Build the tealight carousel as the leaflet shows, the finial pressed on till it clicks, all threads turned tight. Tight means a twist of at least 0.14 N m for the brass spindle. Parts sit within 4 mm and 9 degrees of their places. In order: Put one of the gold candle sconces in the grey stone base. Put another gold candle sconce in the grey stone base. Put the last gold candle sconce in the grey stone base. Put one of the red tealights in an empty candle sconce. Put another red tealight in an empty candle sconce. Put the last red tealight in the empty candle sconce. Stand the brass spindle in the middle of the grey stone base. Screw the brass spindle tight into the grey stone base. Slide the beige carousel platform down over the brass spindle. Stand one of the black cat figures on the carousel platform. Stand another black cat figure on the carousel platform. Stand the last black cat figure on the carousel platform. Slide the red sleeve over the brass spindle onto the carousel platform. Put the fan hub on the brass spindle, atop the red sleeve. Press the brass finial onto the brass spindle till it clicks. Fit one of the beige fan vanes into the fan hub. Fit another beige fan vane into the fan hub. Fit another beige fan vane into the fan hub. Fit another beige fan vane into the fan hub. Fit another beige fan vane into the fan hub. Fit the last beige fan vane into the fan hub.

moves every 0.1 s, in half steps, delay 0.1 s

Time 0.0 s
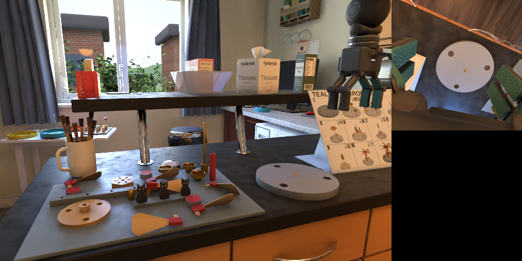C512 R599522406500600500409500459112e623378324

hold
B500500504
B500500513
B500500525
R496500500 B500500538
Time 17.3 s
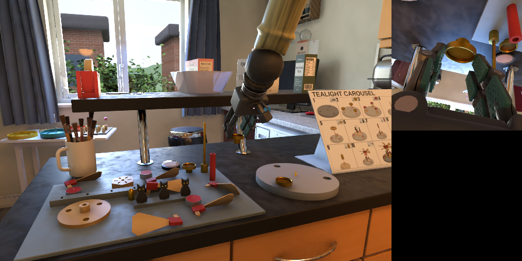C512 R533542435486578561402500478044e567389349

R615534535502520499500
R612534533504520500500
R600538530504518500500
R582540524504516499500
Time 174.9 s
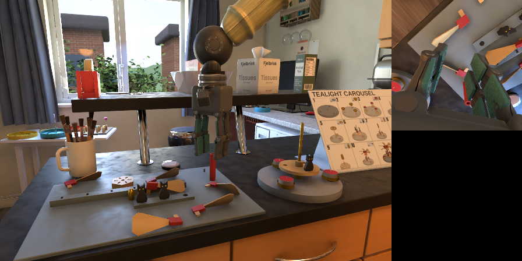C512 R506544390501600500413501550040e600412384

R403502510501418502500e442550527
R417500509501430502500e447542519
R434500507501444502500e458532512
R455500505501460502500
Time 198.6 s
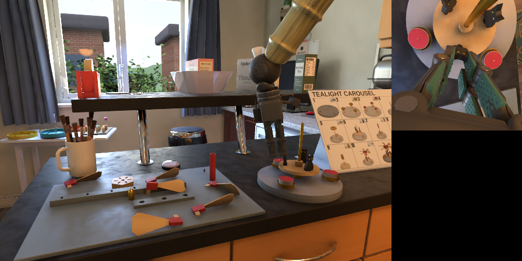C512 R558554422521598496479500402017e605403377

R507498497504498522500
R514496497506500528500
R516498496506502526500
R507500497502500516500
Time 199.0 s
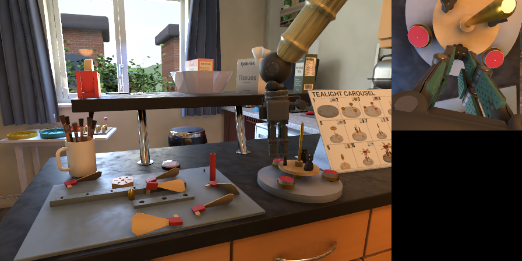C512 R560554422508600499480500402017e616402377

hold
R499500498500500500500
hold
hold
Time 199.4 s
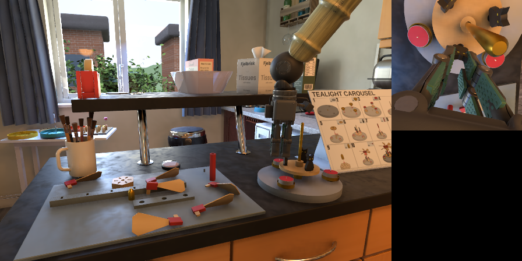C512 R560554422501600500480500402017e622402377

R500502500
R500504500500500500512
hold
R499500498
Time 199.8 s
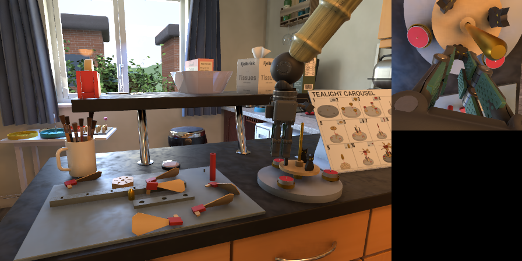C512 R561554422501600500479500402020e622403377

hold
R499496498
R500478500
R496460500500498500526
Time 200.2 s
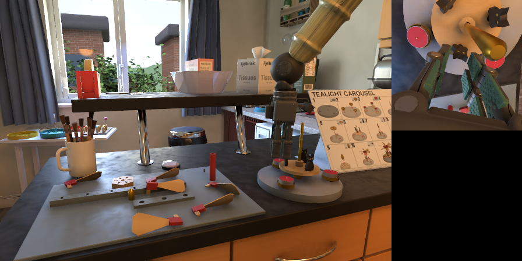C512 R561554421501600500479500402030e622402377

R473450498500492500500
R444454498500484500500
R408478502500476500500
R386504504500468500500
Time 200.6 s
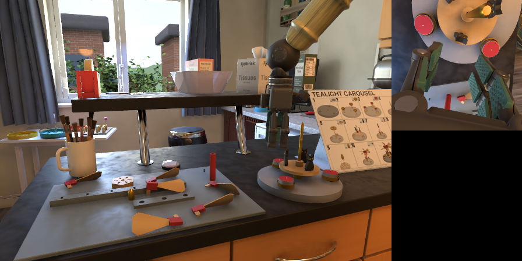C512 R555545421500600500486500401055e624400375

R375518504500464500500
R377518503500464500500
R387516501501466502500
R399514501501472502500
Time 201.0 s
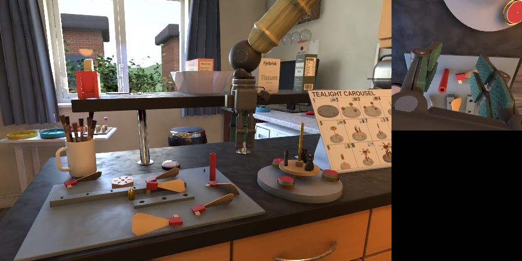C512 R529547422501600499511499401056e607407382

R427510501501480502500
R453506501501486502500
R478502500
R495500498501498502500
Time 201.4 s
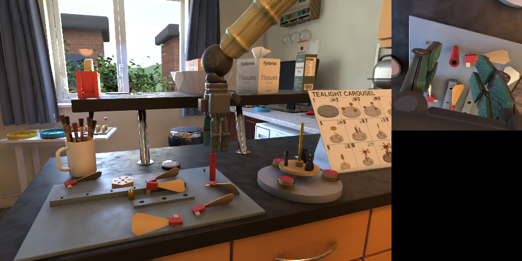C512 R512550423501600500527499404056e596413385

hold
hold
R500516500500500500476
R500532500
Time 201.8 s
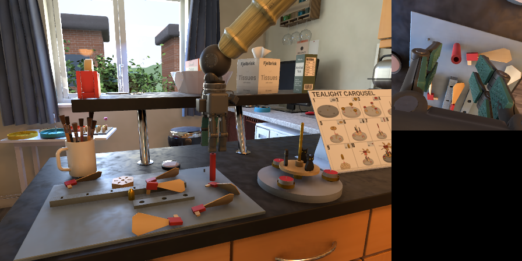C512 R512550423500600500528500404056e596413385

R498540501
R498538501
R499532498
R499522498
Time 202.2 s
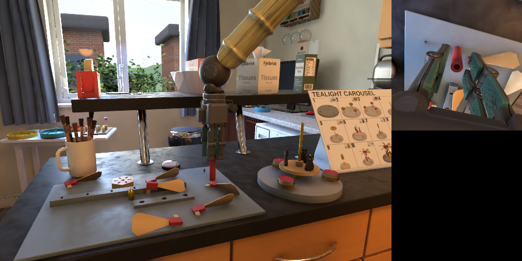C512 R512558423501600500528499404032e592417387

hold
R500502500
R500500500501500502468
R499500498
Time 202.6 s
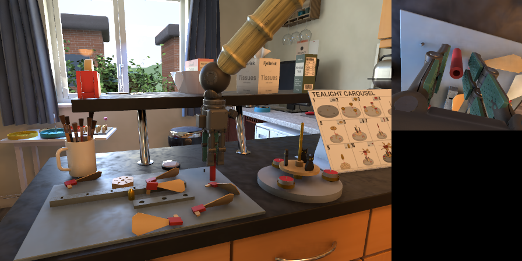C512 R512561423500600500528500404032e591419388

R499498498500500500500
hold
hold
hold
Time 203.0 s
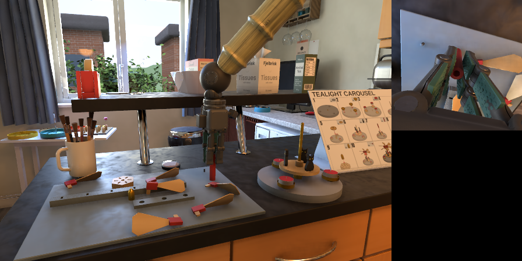C512 R512561423500600500528500404013e592419388

R500478500
R504454499
R516432496
R535418495
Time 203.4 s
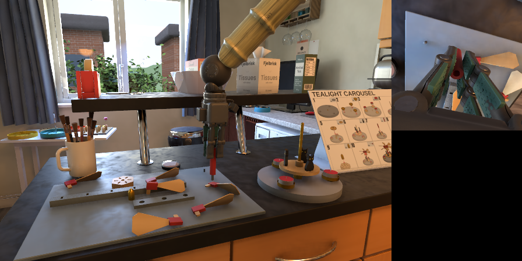C512 R512554423500600500528500404013e594416387

R564416494
R588422494
R600426493
R600424493
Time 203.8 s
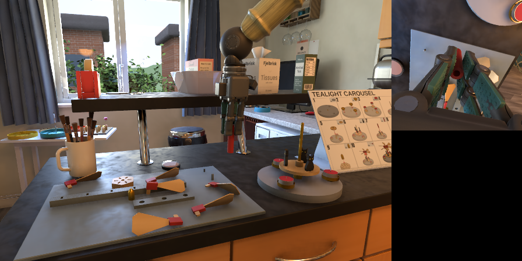C512 R527537422499600500528501404013e612406381

R600424493
R600424493501500497500
R602424492
R596428493
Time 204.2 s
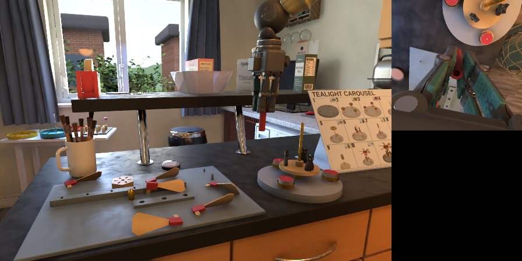C512 R549520420498600501528501404013e637400372

R562452495
R527480498
R511494500
R509494501
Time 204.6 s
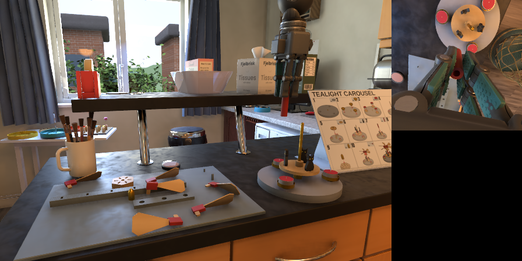C512 R561511420499600501528501404013e653398364

R514492497
R514492497
R512492497e509496490
R509496494497498499500e469462469
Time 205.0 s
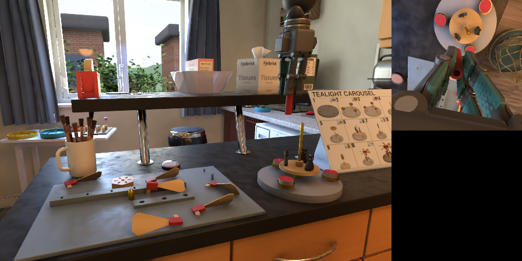C512 R564510419499600501528501404013e655397363

R510498492e419426441
R509492494e391414425
R509484501504502500500e403430428
R511482502e450462455
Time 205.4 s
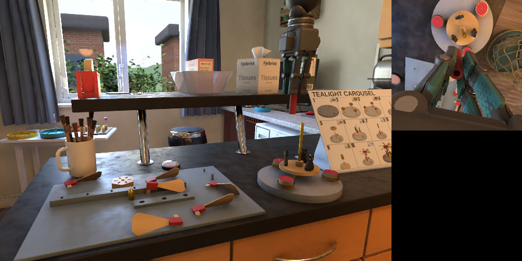C512 R566509419499600499529500404013e641385352

R516490502e493486481
R519496503
R511508500
R502522495
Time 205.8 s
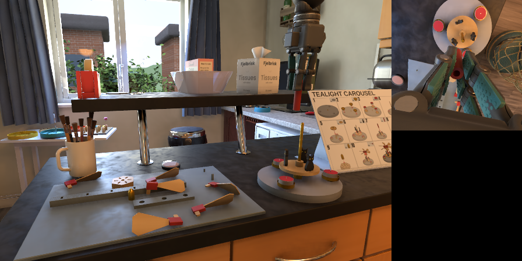C512 R569507420499600501528501404013e636380345

R500524496
R500516500
hold
R500500500
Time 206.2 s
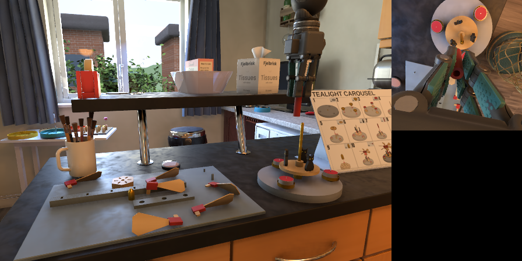C512 R569511419499600501528501404013e635381347

hold
hold
R513504499497500499500
R523510499
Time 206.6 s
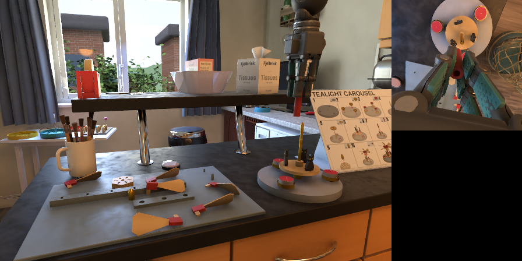C512 R570511419499600501528501404013e636381347

R521514498497500499500
R512516497
R504520499
R502524499
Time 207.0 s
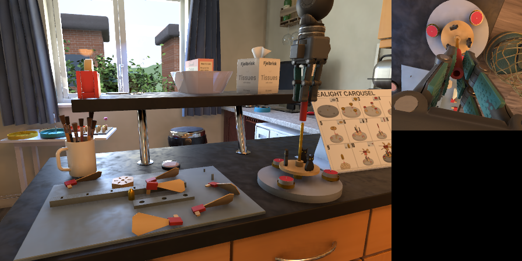C512 R574515419500600499528499404013e638382349

R502534499
R499544498
R499554498
R499558498
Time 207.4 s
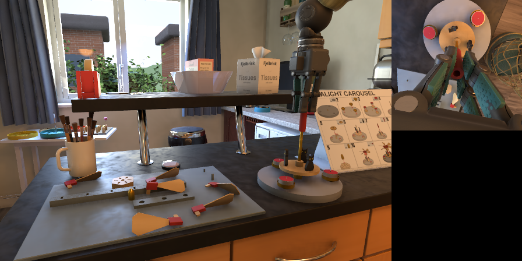C512 R574523419500600499528499404013e635384353

R499558498
R499558498
R499556498
R499552498
